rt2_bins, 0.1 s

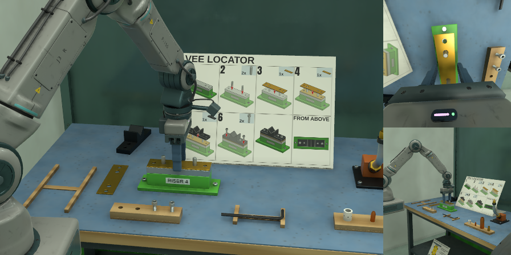R 487 -297 72, 0 0 -100, -100 8 0, 50. Base. Camera -792 -426 716, 92 7 -40, 7 -100 -1

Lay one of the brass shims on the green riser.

0 128 128 128 128 128 128 126 128 128 128
